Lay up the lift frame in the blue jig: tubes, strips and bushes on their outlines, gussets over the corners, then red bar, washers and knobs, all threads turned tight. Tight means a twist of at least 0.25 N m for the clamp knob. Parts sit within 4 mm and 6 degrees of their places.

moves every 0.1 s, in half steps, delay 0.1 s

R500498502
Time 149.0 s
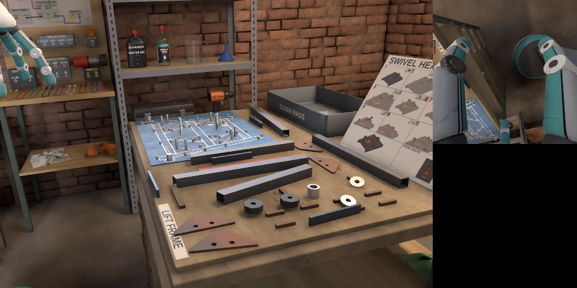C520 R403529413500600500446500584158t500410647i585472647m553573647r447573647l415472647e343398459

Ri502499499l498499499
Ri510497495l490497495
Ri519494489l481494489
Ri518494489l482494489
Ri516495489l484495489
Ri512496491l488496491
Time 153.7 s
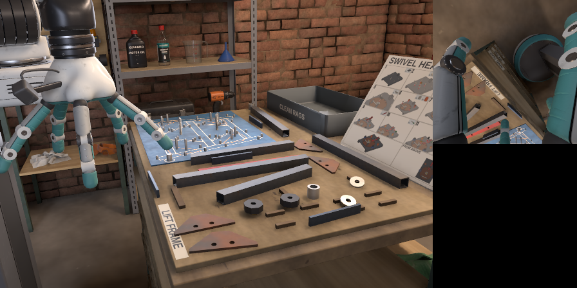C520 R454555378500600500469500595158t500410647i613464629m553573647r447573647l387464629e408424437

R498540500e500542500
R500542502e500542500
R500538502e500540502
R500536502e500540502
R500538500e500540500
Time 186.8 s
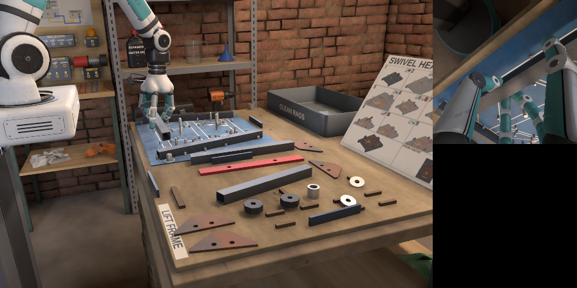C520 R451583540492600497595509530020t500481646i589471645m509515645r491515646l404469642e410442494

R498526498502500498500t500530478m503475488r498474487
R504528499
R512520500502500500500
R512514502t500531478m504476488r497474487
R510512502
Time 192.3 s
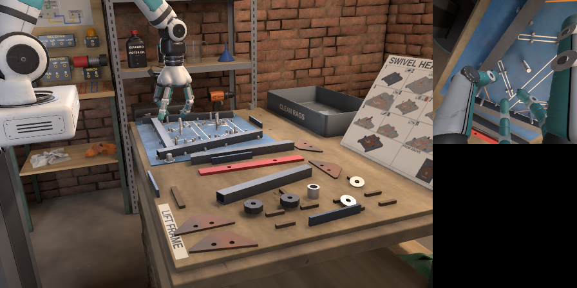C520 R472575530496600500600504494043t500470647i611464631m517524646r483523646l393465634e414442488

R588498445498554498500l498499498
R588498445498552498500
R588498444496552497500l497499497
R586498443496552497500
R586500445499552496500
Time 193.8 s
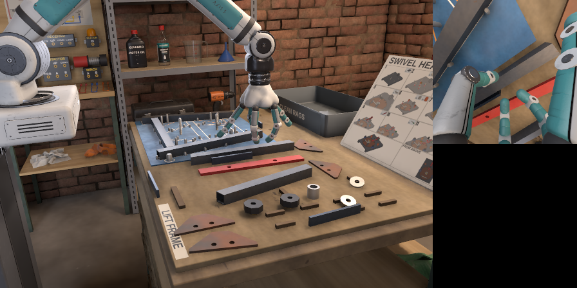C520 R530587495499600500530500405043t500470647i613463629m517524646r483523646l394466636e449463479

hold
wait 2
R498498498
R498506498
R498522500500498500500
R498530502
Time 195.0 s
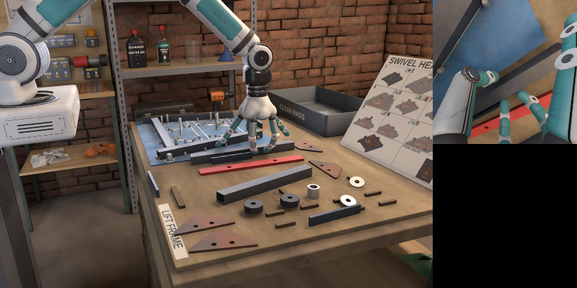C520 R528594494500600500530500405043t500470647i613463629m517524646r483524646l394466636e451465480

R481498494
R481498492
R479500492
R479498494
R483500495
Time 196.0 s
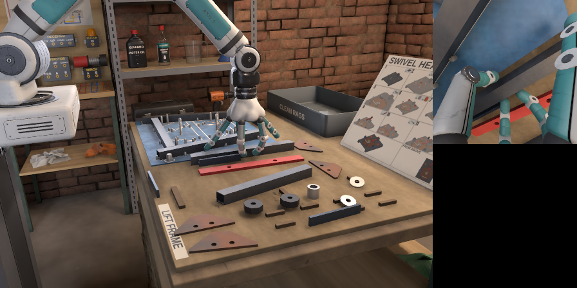C520 R521594492500600500530500405043t500470647i613463629m517524646r483524646l394466636e448462479

hold
hold
Rt500504500m498497500r503497500l493498494
Rt500507500m496494500r505494499
Rt500510500m494492500r507491499
Rt500511500m494491500r507491500
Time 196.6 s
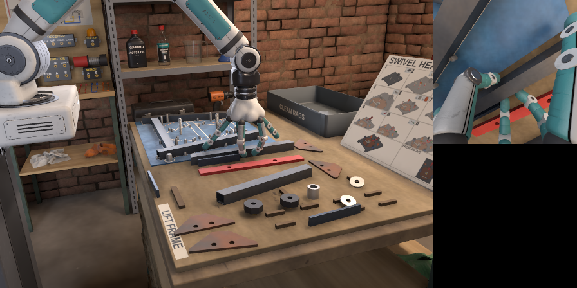C520 R521594492500600500530500405031t500477647i613463629m514519647r486519647l389464631e448462479

Rt500507497i499501501m496495497r504494497l500500499
Rt500516490i495502504m492488491r509487491l503501502
Rt500525481i494502505m487481484r513480483l505501505
Rt500527481i494502505m488480486r513479485l506502505
R498488500t500527481i494502505m490480487r511479486l506502505
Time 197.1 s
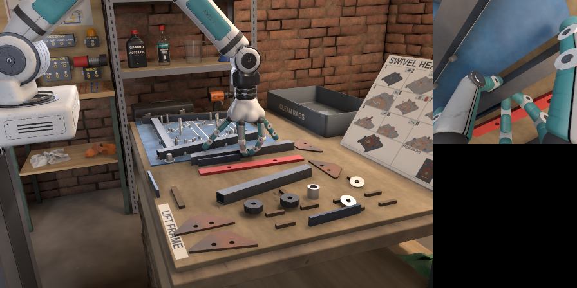C520 R521595492500600500530500405020t500481645i607465634m508516644r492516645l392465634e448462479

R498474500i494502505r509478487l506502505
R500456498i494502504m492480488r508478486l506502504
R500436498t500527481i494502504l506502504
R496422501502492500500i493502504m493479488l506502504
R492418509502478500500i493502504r507477486l507502504
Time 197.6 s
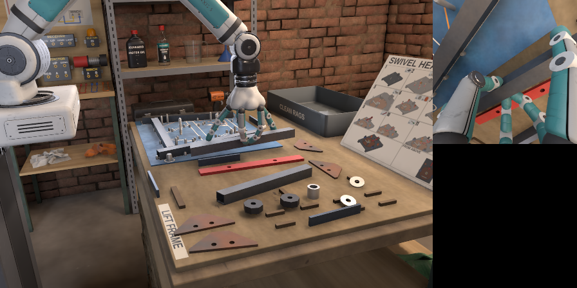C520 R521584492500600500531500405020t500481645i599468640m508516644r492516645l400468639e444458478

R487432514500462500500i493502504m494479488l507502504
R484454519500448500500i493502504l506502503
R481474525500438500500m495478488l505502502
R481486527500434500500r506476485l504501502
R481492527500432500500
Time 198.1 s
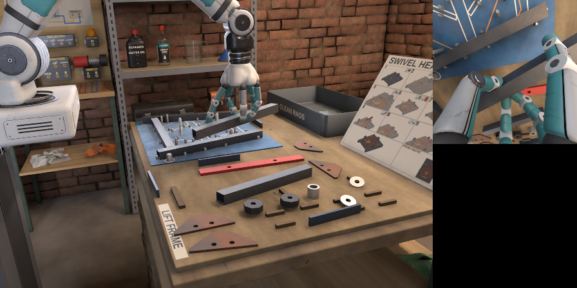C520 R516571499500600500575500433020t500481646i590471645m508515645r492515645l410471644e434450479

R479494526502430500500
R479496526502430500500m496478488r505476486
R479496526500430500500
R479496526500430500500
R479496526502430500500m497478489
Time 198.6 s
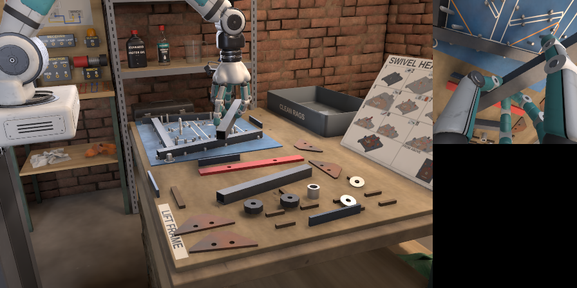C520 R511571507500600501600500495020t500480646i589471645m508515645r492515645l411471645e432449481

R479496525502430500500
R479496526500430500500m498478488r504476486
R479496526500430500500
R479496526500430498500
R479494526502430498500m499479488r503476486
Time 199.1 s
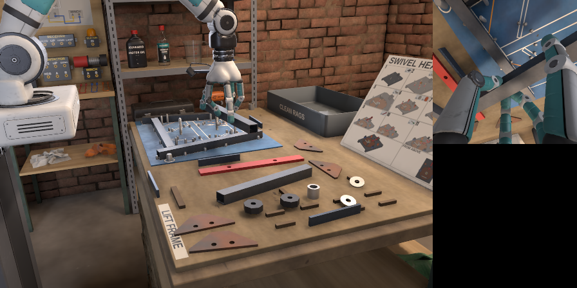C520 R506571514499600501585500553019t500480646i589471645m508514645r492514645l411471645e430448484

R479494525502430500500
R479496526500430500500
R481496527500430498500t500529480m500479490r502476487
R481496527502430498500
R479494525502430498500
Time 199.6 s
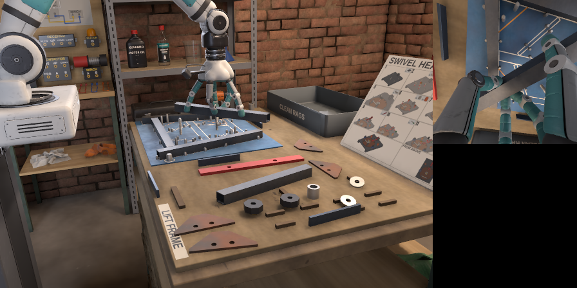C520 R500571522499600502533499594020t500480646i589471645m509514645r491514645l411471645e427447486

R479494526500430498500m501479490r501476487
R479496526500430498500
R479496526502430498500
R479496525502430498500
R479496525500430498500m502479490r500476487
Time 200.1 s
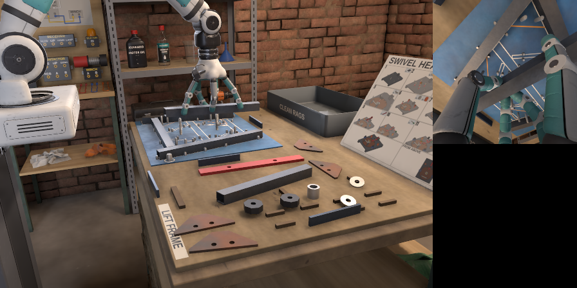C520 R494571530499600502460498592020t500480646i589471645m509514645r491514645l411471645e424446489

R479496526500430498500
R479494526502430498500
R479494526502430498500m503479490r499476487
R479496525502430498500
R479496526502430498500
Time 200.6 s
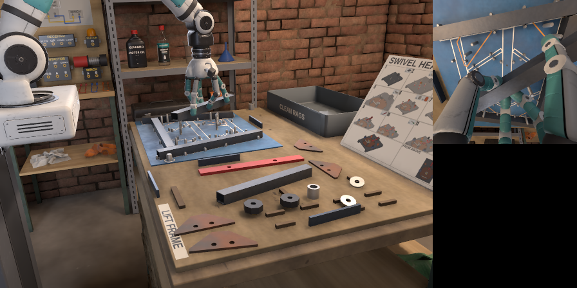C520 R489571538499600503415498552020t500480646i589471645m509514645r491514645l411471645e422446491

R479498525500430498500t500529479m504479491r498475487
R479500525500432498500
R481512525502436498500
R481526523502438498500
R485538515502450498500m505479491r497476487
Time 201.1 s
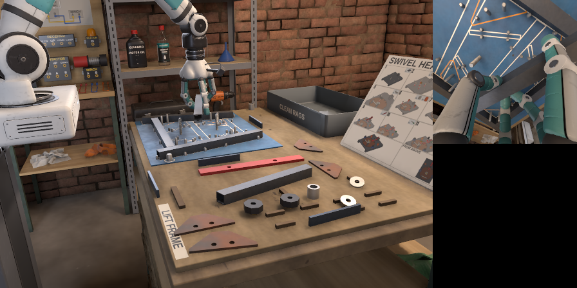C520 R484574545499600503401499490020t500480646i589471645m509514645r491514645l411471645e421447495

R490542508502472498500
R496532501502488498500
R498512498t500530479m506479491r496475488
hold
R498494498
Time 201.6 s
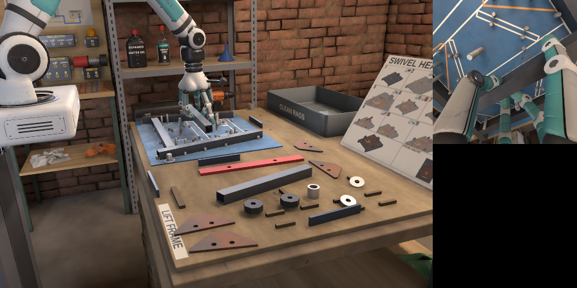C520 R482583547499600504405500470020t500480646i589471645m509514645r491514645l411471645e424450499

R498494498500500500500
Rm507479492r495475488
hold
R498502498
R496516497500498498500
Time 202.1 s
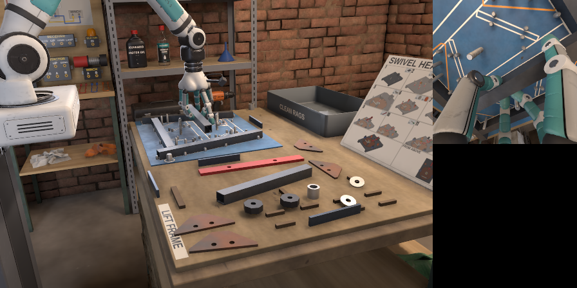C520 R482583547499600503405500470021t500479646i589471645m510514645r490514645l411471645e424450499

R498526500
R502528500498498498500
R506524499
R506516499
R506512499
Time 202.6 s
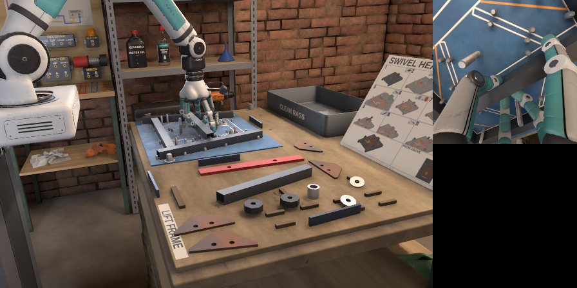C520 R483591548500600502405501468021t500479646i589471645m511514645r490514645l411471645e428454502

R502514498
R500510498
R498502498
hold
hold
R498500498t500517491m503489496r501489495
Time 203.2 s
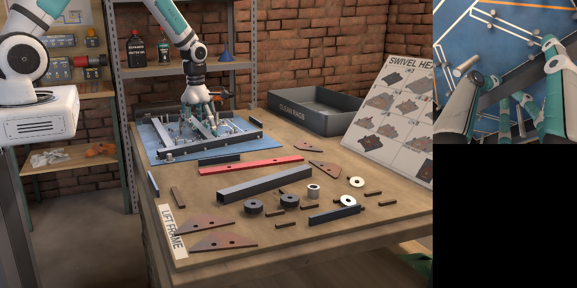C520 R484594548500600502405501468021t500479646i589471645m511514645r490513645l411471645e430455503

Rt500501500m500499500r500499500
Rt500499500m501500500r499500500
Rm501501500r499500500
Rt500500499r498500500
R498496498t500500499m501501500r498501500
R498476498t500496499i502500499m504504500r496504500l498500499
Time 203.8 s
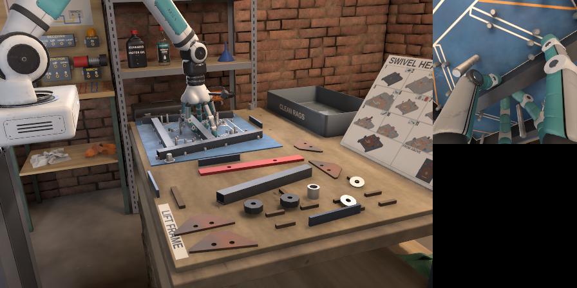C520 R484594548500600502405501468025t500477647i589471645m512516646r489515646l411471645e430455503

R501456496500502500500t500492499i512496493m506508500r493509500l488496493
R508450477500508500500t500493500i517494489r494507500l485495491
R516454456500516500500t500497501i518494488m503505501r496505501l484495490
R525468435500522500500t500501501i512496491r499502501l487496490
R529482422500526502500i508498494l491497492
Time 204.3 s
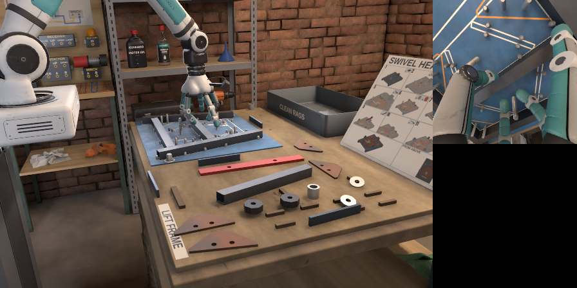C520 R486583542501600503403501477043t500469646i607465634m517523646r483523646l395466636e426450496

R532488417500530502500l494498495
R535492413500530500500i503499497l496499497
R535494411498530500500
R536494409498532502500
R538496407498534500500
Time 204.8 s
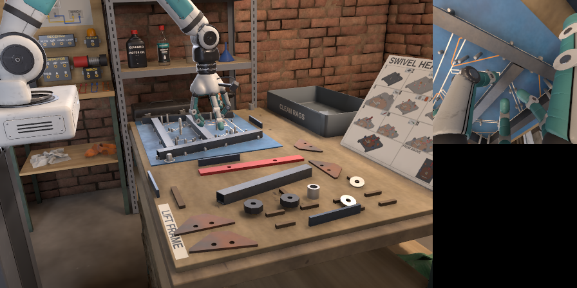C520 R495581521500600502400500502043t500471647i612464630m517524647r483524647l387463629e428448487

R538498406498534500500
R537498403498534500500
R537498401500534500500
R539498402500534500500
R539498404498534500500
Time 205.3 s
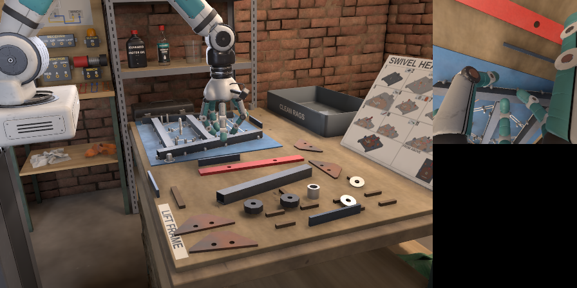C520 R507581492500600502407499538043t500471647i613463629m517524647r483524647l387464629e434449475

R538500406498534502500
R538500406498532500500
R536500407498532500500
R535500411498532500500
R535504413498532500500
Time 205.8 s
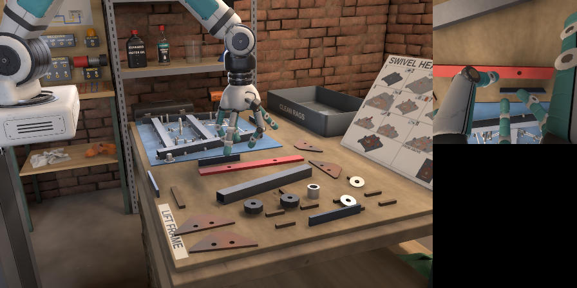C520 R517581468500600501422499563043t500471647i613463629m517524647r483524647l387464629e439453467

R533506415498530500500
R532510419498528500500
R529512424498526500500
R523518441498520500500
R513522462498514500500
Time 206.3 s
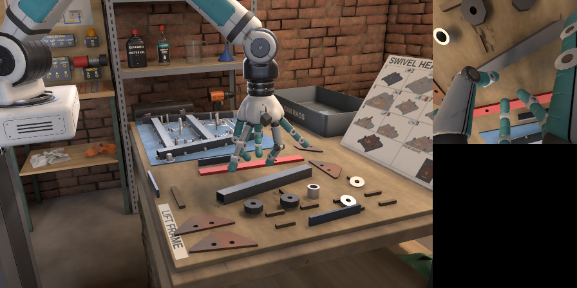C520 R527584445499600500443499582043t500471647i613463629m517524647r483524647l387464629e446460458

R505514483
R501502496500502498500
hold
hold
hold
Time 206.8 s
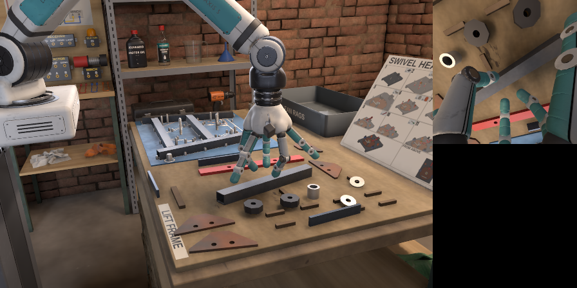C520 R529587440500600500448500586043t500471647i613463629m517524647r483524647l387464629e449463455

hold
R498498502
R497498504
hold
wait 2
R498516498
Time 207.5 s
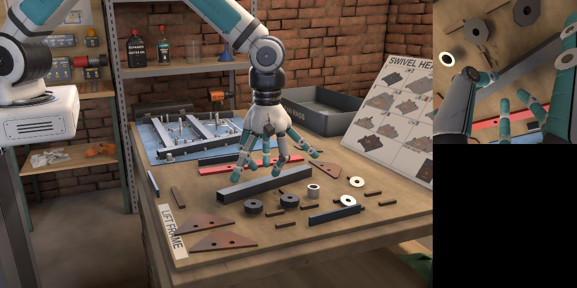C520 R529587441500600500448500586043t500471647i613463629m517524647r483524647l387464629e449463455

R499532496
R499534496
R498526500
R498514500
hold
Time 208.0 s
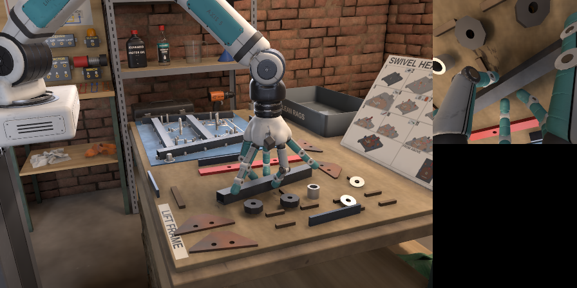C520 R529594440500600500448500586043t500471647i613463629m517524647r483524647l387464629e452466454

R498498500
hold
Rt500502500m499499500r501498500
Rt500505500m497496500r503496500
Rt500509500m495493500r505493500
Rt500510500m493491500r506491500
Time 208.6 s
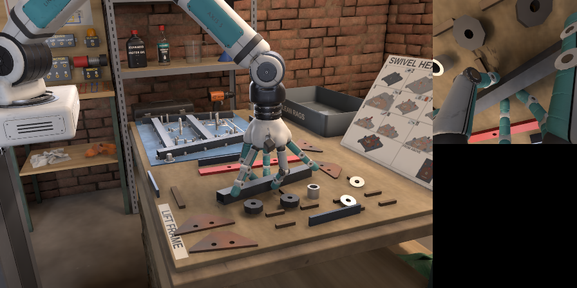C520 R529595440500600500448500586034t500476647i613463629m515521647r485520647l387464629e452466454

Rt500503499m498498499r502497499
Rt500511494i497501503m494492495r506492495l502500502
Rt500521486i494502505m490485489r511484488l505501504
Rt500528480i494502505m487480485r514479484l507502506
R498494502t500527481i494502505l506502505
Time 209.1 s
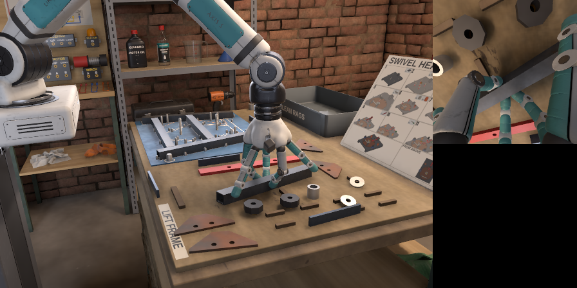C520 R529595440500600500448500586021t500481645i608465634m509516644r491516645l392465633e452467454

R498482502i494502505r510480487l506502505
R500468502i494502505m492480488r508480487l506502505
R498450510500496500500i494502504m493480488r508479487l506502504
R496436524500492500500i494502504r507479487l505502504
R491440545500486500500
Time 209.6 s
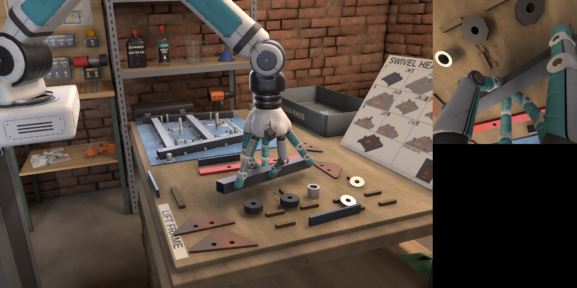C520 R529587442500600500447500585020t500481645i600467639m508516644r492516644l399467639e450464455

R490454565500480500500t500527482i495502503m494480488l504501502
R487468581500474500500r506479487l501500500
R485476587500472500500
R487482589500472500500i496501502m495479488r506478487l503501501
R486486593500470500500t500527481r505478487l505502503
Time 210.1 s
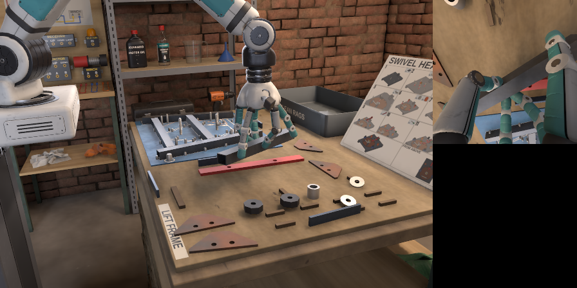C520 R526578462500600500429500571020t500481645i595470643m508515644r492515644l402468641e443456464

R486490595500468500500
R484492597500468500500i497501501m496479489l505502503
R483494599502468500500
R485496601502468500500t500528480i498501501m497479488r504478487l502501501
R485496601502468500500
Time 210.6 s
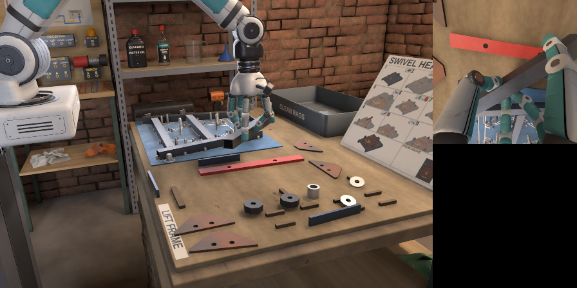C520 R522576489500600499411500546020t500481645i590471645m508515644r492515644l409471645e440454475

R485496601500468500500
R485496599500468500500t500527481i499500500m498479489r503478488l501500500
R485496599502468500500
R485496599502468500500
R484498597502468500500
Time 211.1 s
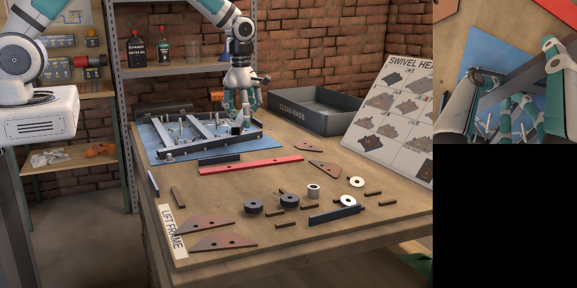C520 R518576518500600499401500517020t500481645i589471645m508515644r491515644l410471645e440456487

R484498595502468500500m499479489r502478488l501500500
R486498593502470498500
R487500589500470500500
R486500585500472500500m500479489r501477488
R486504583502474500500
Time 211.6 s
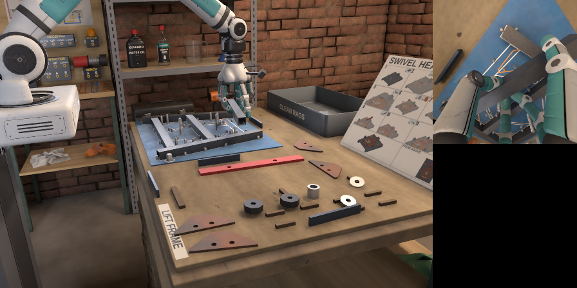C520 R515577545500600499401500486020t500480645i589471645m509515644r491515644l412471645e440461499

R488508575502474500500
R492516553502482498500m501479490r500478489
R495522528502490498500
R497514507
Rt500528480m502478490r499477489
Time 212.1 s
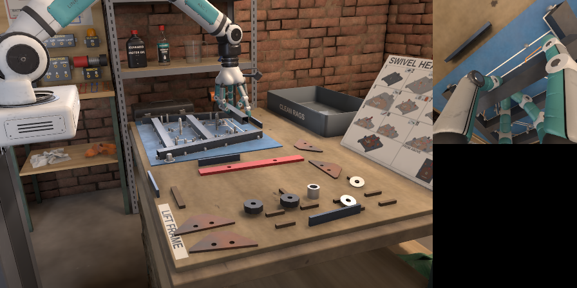C520 R512583560500600500405500470020t500480645i589471645m509515644r491515644l412471645e441468508

hold
hold
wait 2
R499496496m503478490r498477489
hold
R499494496
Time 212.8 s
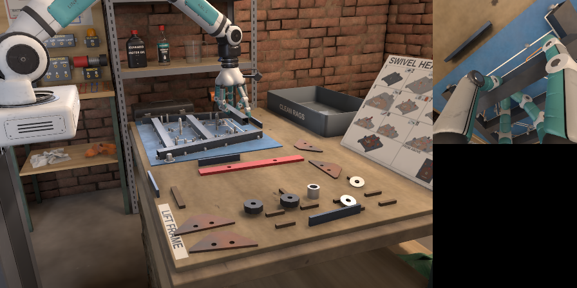C520 R512583560500600500405500470020t500480645i589471645m509514645r491514645l412471645e441468508

hold
Rt500529480m504478490r497477489
hold
R498504498
R496518497498500500500m505478490r496477489
R498528498
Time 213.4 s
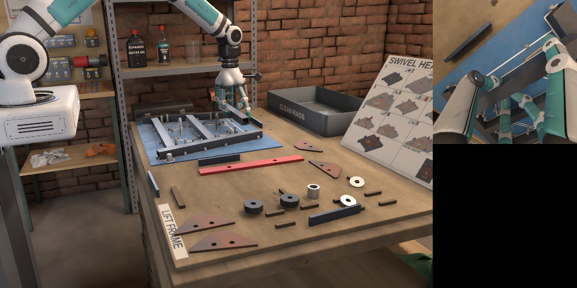C520 R512584559500600500405500470020t500480645i589471645m509514645r491514645l412471645e441469508

R502530500
R506524499
R508516500m506478491r495477490
R506512499
R502514498
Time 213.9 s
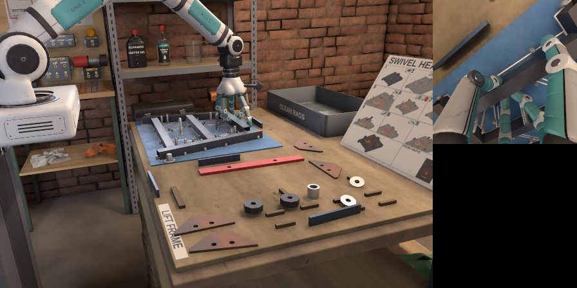C520 R514591560500600499405500470020t500480646i589471645m510514645r491514645l412471645e444473510

R498512498
hold
Rt500529479m506478490r494477489
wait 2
R500500498t500516491m503489496r501490496
R500500498500498500500t500501500m500500501r500500501
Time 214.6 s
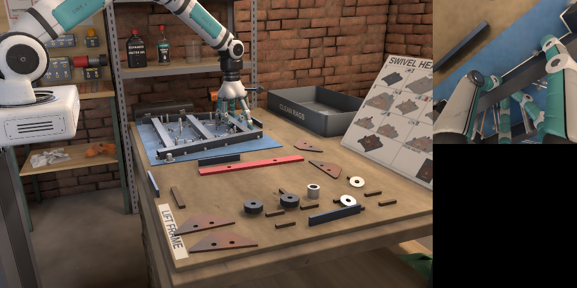C520 R514594560500600499405500470021t500480646i589471645m510514645r490514645l412471645e445474511

Rt500499500m501500500r499500500
R498500498m501500500r499500500
Rt500500499m501500499r498500499
R498496498t500500499i502499499m502501500r498501500l498499499
R498476498t500496500m504504500r496504500
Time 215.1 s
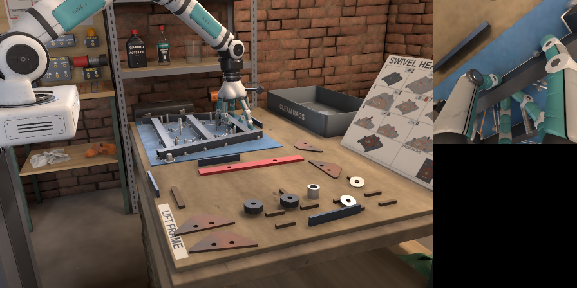C520 R514594560500600499405500469025t500477646i589471645m511516645r490516645l411471645e445474511

R504454501t500496500m504504500r496504500
R526452513498502502500m502502500r498502500
R550464526495502503500t500499500i510497495m502502501r498502501l490497495
R557482531493502505500i516495490m501502501r498502501l484495490
R552494528493502503500i515495490m501502501r498502501l484495490
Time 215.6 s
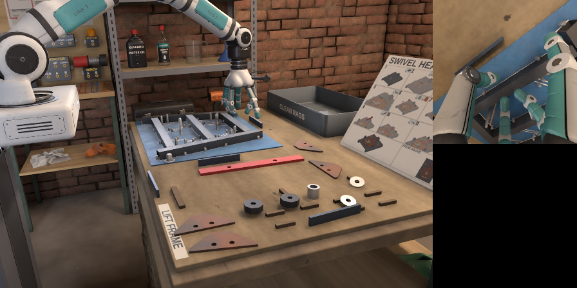C520 R523584565498600496405497470035t500473646i598468640m515520646r486520646l402468640e448481513

R548500527495502503500t500500501i512496491l488496491
R544504525495502503500i508497493l491498493
R539514520496500501500t500499500i506498495m501501500
R526516513498500500500i504499497r499501500l496499497
R509506504500500500500
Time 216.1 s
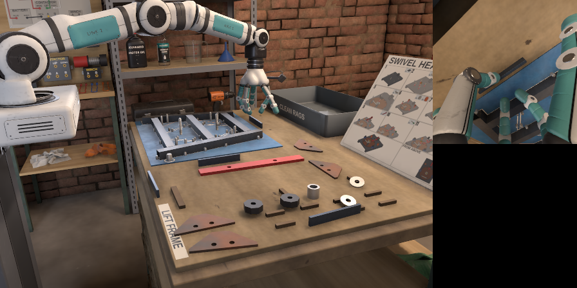C520 R534587571495599491404493471038t500473647i611464630m516522646r484521646l389464630e455503518

R500498498
hold
hold
R498502498t500502500m499498500r501498500
R497506495t500506500m497497500r504495500
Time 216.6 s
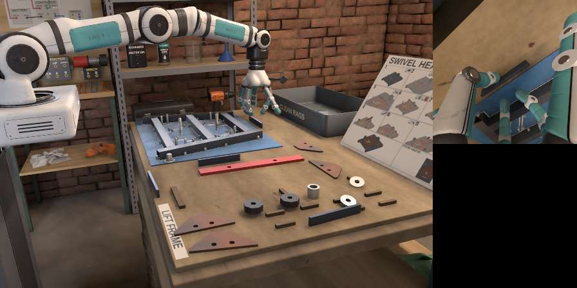C520 R535588572495599491404493471039t500473646i613463629m516522646r484522646l387464629e456509518

R497514495t500509500m497497500
R497522495t500504500m497496500
R497528495t500504500m498496500r503496500
R496524497m498496500
R498512498t500503499m499498499r501498499
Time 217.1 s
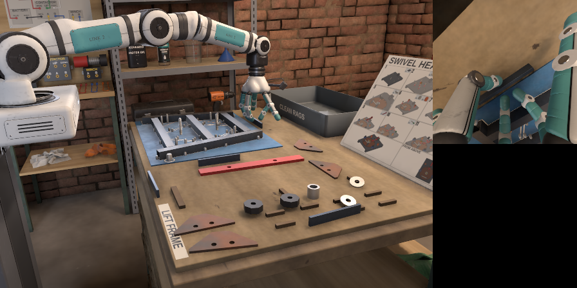C520 R534594572495599491404493471024t500481646i613463629m512517647r488516647l387464629e456511518

Rt500511494i498501502m494492495r506492495l502501502
Rt500499500i500500499m499500500r500499500l500500499
Rt500505498i499500501m497496498r503496498l501500501
Rt500495504i501499498m502503503r498503503l499499499
R496498497t500500502m500500502r500500502
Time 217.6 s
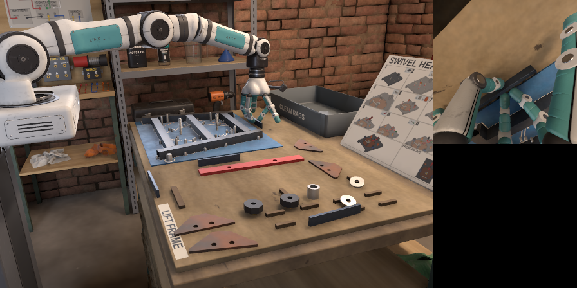C520 R535595572495599491404493471014t500486644i612464630m509513645r491512645l388464630e456511518

Rt500501502m500499502r501499502
Rt500504501i502500498m498497501r502497501
Rt500505500m497496500r503496500
Rt500505500m497495500r503495500
Rt500505500m496495500r504495500
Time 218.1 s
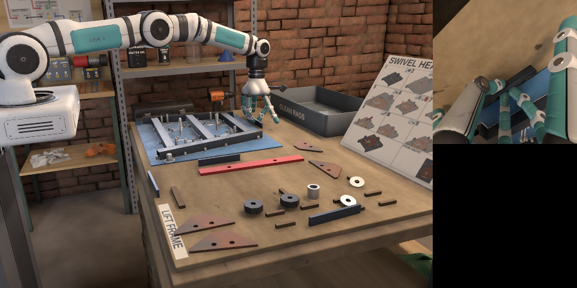C520 R534595572495600491404493471010t500488647i609465632m508511647r492510647l387463629e456511518

Rm496495500r504495500
Rt500500499m496495501r501499499
Rt500512492i502499498m492490492r508490492l501501501
Rt500523483i499500501m487482484r514482484l504502504
Rt500530476i496501503m483478476r518477478l507502506
